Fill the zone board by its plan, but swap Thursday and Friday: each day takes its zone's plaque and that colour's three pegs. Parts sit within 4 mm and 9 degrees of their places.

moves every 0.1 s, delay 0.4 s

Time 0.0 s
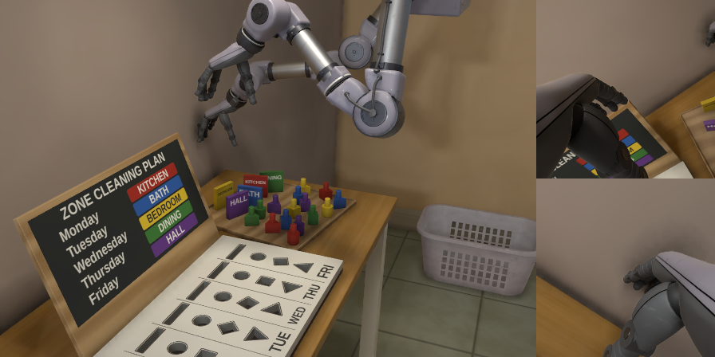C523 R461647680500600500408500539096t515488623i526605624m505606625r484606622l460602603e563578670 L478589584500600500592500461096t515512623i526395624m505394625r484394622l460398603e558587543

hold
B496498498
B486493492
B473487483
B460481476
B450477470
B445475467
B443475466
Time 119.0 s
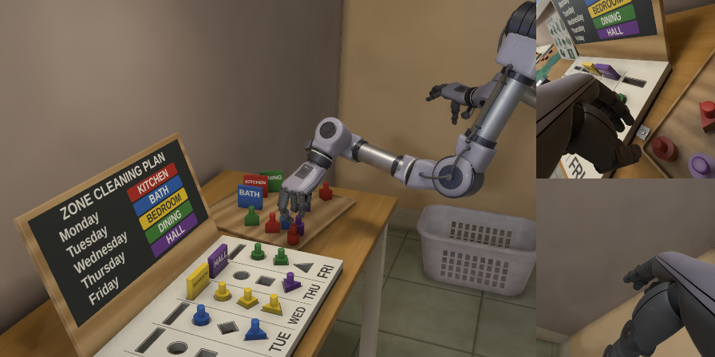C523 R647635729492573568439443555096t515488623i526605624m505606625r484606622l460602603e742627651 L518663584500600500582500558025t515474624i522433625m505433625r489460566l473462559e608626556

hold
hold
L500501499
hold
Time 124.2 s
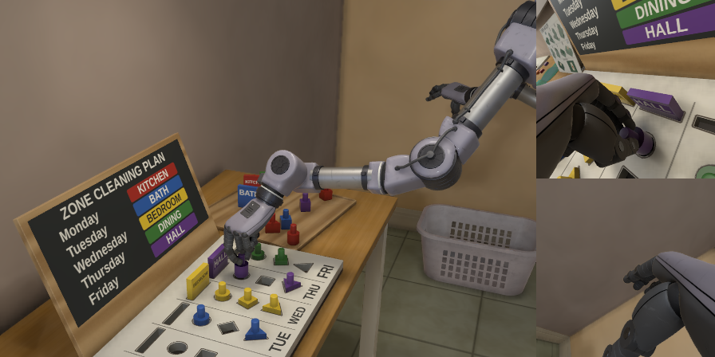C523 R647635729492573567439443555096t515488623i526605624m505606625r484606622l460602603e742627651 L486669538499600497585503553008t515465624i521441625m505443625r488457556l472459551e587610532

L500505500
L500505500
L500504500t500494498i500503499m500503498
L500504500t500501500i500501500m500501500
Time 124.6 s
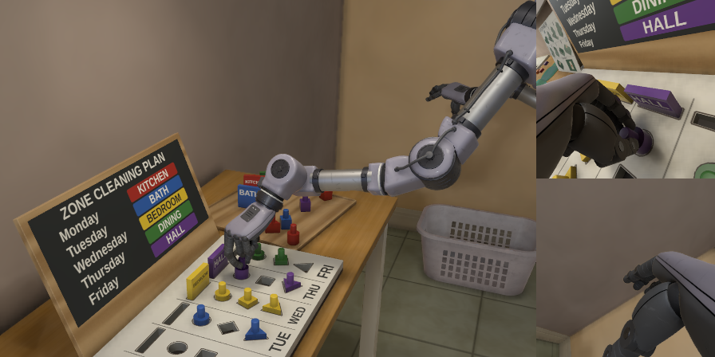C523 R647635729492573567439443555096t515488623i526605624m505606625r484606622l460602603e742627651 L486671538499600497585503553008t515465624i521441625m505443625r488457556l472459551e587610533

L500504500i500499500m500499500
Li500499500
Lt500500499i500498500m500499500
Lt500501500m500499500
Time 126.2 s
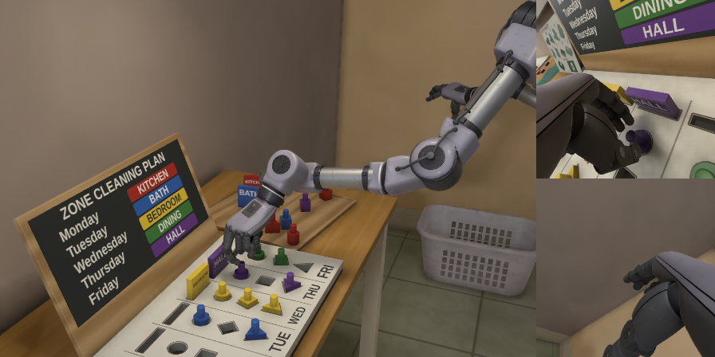C523 R647635729492573567439443555096t515488623i526605624m505606625r484606622l460602603e742627651 L487667540498600497585503553025t515473624i522433625m505433625r489460565l473462559e588611532

L521501551501500500500
L521500551
L521500551501500499500
L521501551
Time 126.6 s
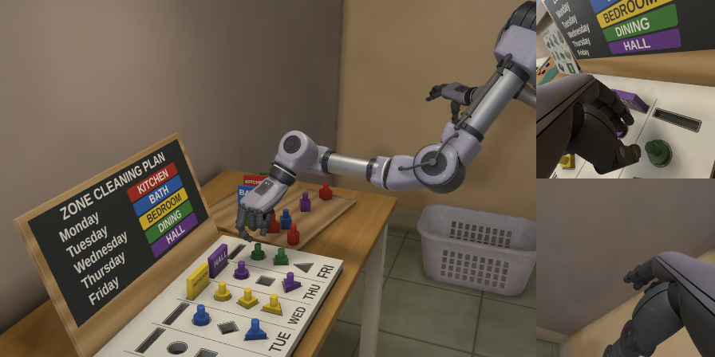C523 R647635729492573568439443555096t515488623i526605624m505606625r484606622l460602603e742627651 L495663558499600497585503553025t515473624i522433625m505433625r489460566l473462559e591615538

L520501550
L520501550
L521500551501500500500
L521500551
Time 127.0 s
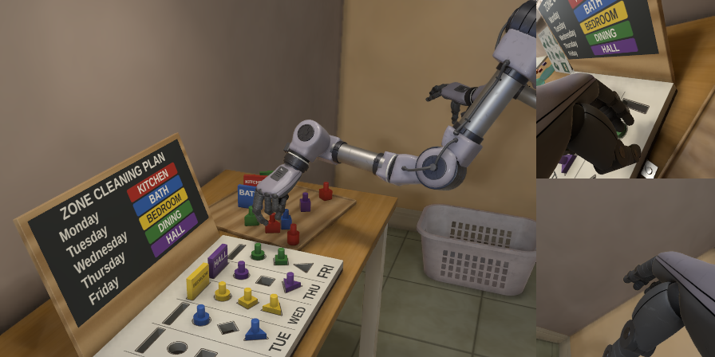C523 R647635729492573568439443555096t515488623i526605624m505606625r484606622l460602603e742627651 L504663579499600498585502553025t515473624i522433625m505433625r489460566l473462559e597621553

L521501551
L521501551501500499500
L521501550
L520502549
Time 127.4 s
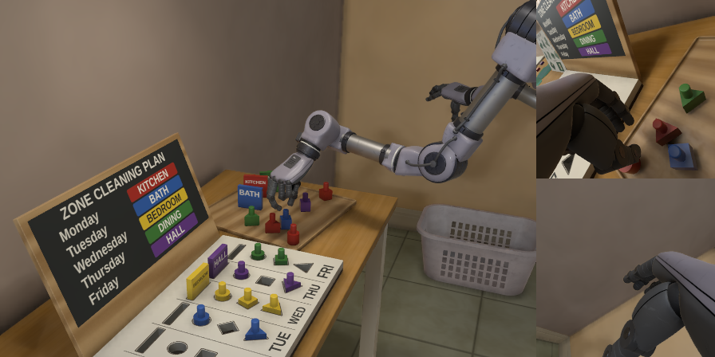C523 R647635729492573568439443555096t515488623i526605624m505606625r484606622l460602603e742627651 L512663601499600499585501553025t515473624i522433625m505433625r489460566l473462559e603623570

L519504545
L516504539
L511504527
L507505516
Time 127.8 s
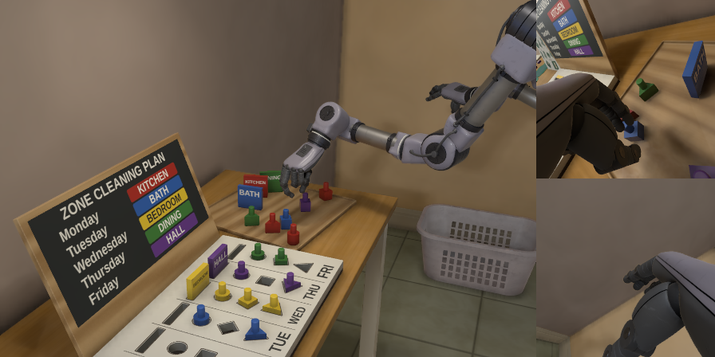C523 R647635729492573568439443555096t515488623i526605624m505606625r484606622l460602603e742627651 L521663622500600500585500553025t515473624i522433625m505433625r489460566l473462559e609621587

L503504508
hold
L500500500
hold
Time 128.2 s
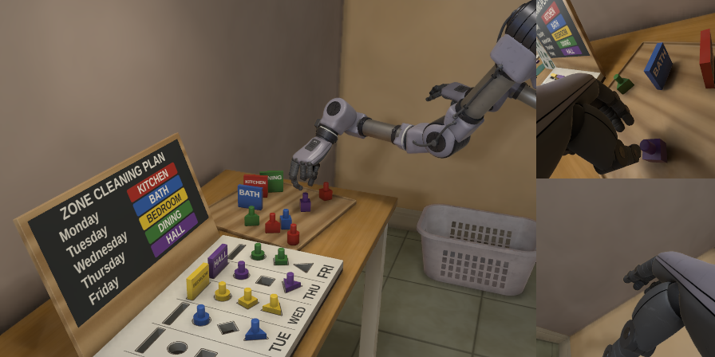C523 R647635729492573568439443555096t515488623i526605624m505606625r484606622l460602603e742627651 L527665637500600500585500553025t515473624i522433625m505433625r489460566l473462559e612617598

hold
L500505500
L501511500
L501514499501500500500
L501515499m500501500
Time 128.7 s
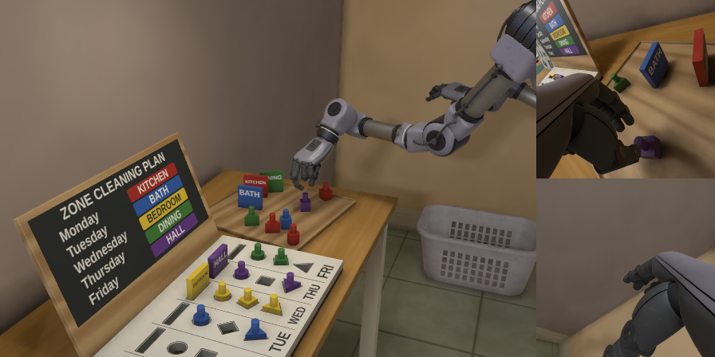C523 R647635729492573567439443555096t515488623i526605624m505606625r484606622l460602603e742627651 L528666638500600500585500553025t515473624i522433625m505433625r489460566l473462559e612616599

L500514499t500497500i500503500m500504500
L500511500i500504500m500505500
L500507500t500497500m500505500
L499504500t500497500i500504500m500505500
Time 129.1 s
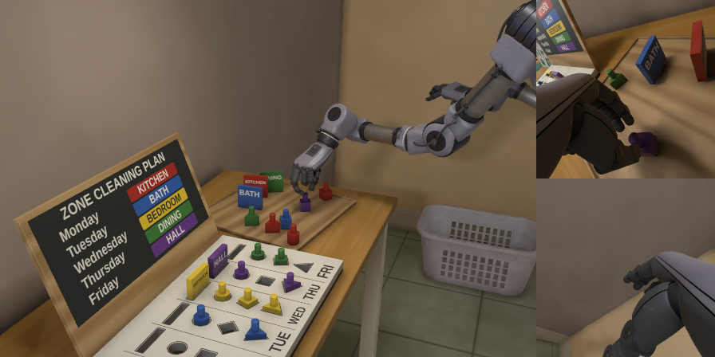C523 R647635729492573567439443555096t515488623i526605624m505606625r484606622l460602603e742627651 L528670638500600501585500553025t515473624i522433625m505433625r489460566l473462559e612616599

Li500504500m500505500
L500500500t500497500i500504500m500505500
Lt500497500i500504500m500505500
Li500504500m500505500
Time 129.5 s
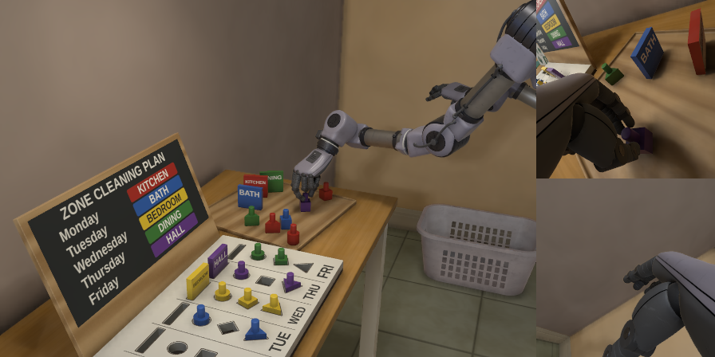C523 R647635729492573567439443555096t515488623i526605624m505606625r484606622l460602603e742627651 L528674638500600501585500553018t515470624i522437625m505438625r489460566l473462559e612616599

Lt500502500i500504500m500500499
Lt501495498i500502499m500503498
Lt502486496i500504498m500506497r500500498l500500498
L500495500t502483495i500504498m500507497r500500497
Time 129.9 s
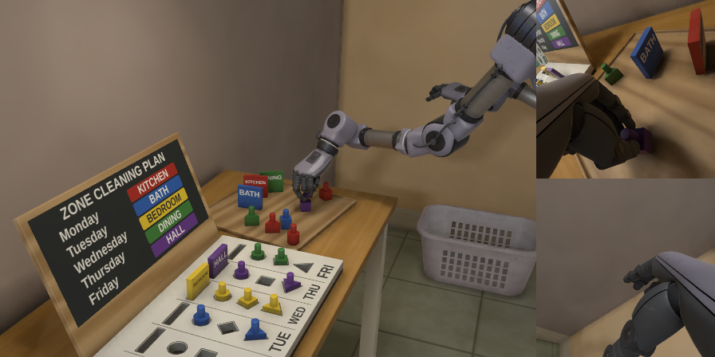C523 R647635729492573567439443555096t515488623i526605624m505606625r484606622l460602603e742627651 L528674638500600501585500553011t515468624i521441625m505443626r489460566l473462559e612616599

L500487499t501486496l500500497
L498475494500501500500t501488497i499507498r500500497
L496466486r500500497l500500498
L492464473500502500500t501487496i499508497m500507497l500500498
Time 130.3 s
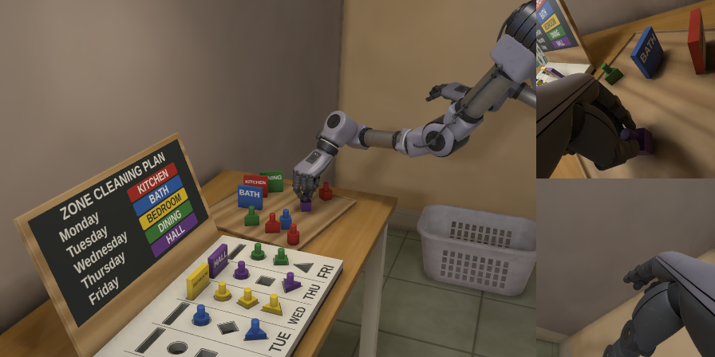C523 R647635729492573567439443555096t515488623i526605624m505606625r484606622l460602603e742627651 L528674638500600501585500553009t515467624i521442625m505445625r489460565l473462558e612616599

L489469462499504500500t501484495i499508497r500500497l500500498
L488478454499505500500t501482494i499509497m500508496l500499498
L487484449500506500500r500499497l500499498
L486490448500507500500m500509496l500499498
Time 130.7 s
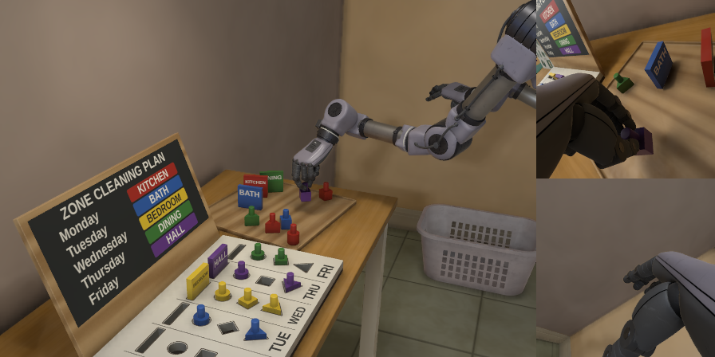C523 R647635729492573567439443555096t515488623i526605624m505606625r484606622l460602603e742627651 L527663634500600501585500552008t515467624i521442625m505445625r489460561l473462556e613618597

L486494448499507501500i499510496l500499498
L486498447499508501500r500499499
L486500447500509501500
L486500447500509500500
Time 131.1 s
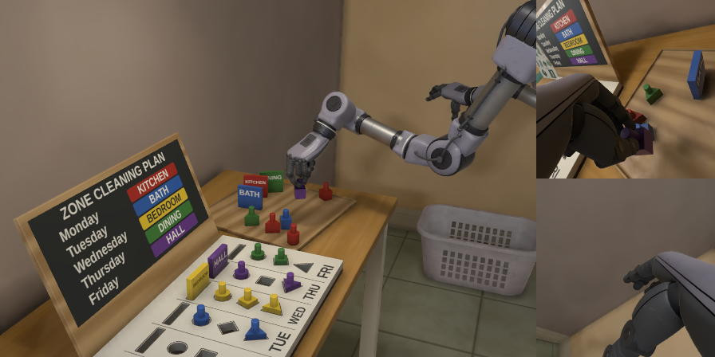C523 R647635729492573567439443555096t515488623i526605624m505606625r484606622l460602603e742627651 L522654614500600501589500545008t515466624i521442625m505445625r488459558l473462553e611623583

L486499447500509501500r500499499l500499499
L486499446500509501500
L486500446500509501500
L486500447500508500500
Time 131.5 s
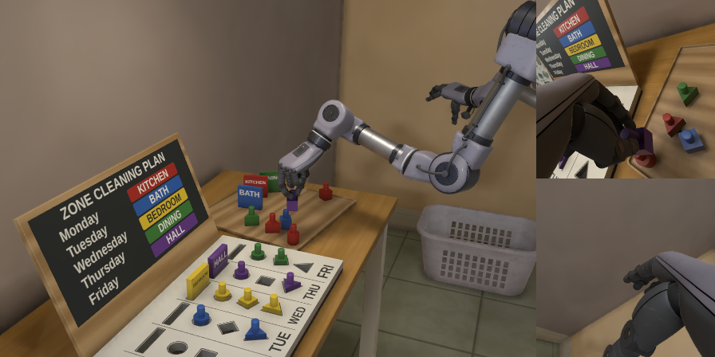C523 R647635729492574567439443555096t515488623i526605624m505606625r484606622l460602603e742627651 L516654592498600501594501534007t515466624i521442625m505445625r488458556l472461551e607626560

L486501448500508501500
L486502448500507501500
L486505447500507500500
L486509448500506500500
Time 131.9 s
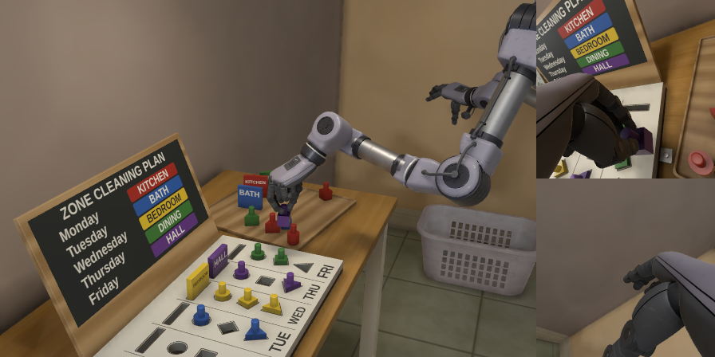C523 R647635729492574567439443555096t515488623i526605624m505606625r484606622l460602603e742627651 L510654569498600501598502521007t515466624i521442625m505445625r488457556l472460551e602619530

L487513451500506501500
L490519460501504501500
L492524470501503500500
L496524483500501500500
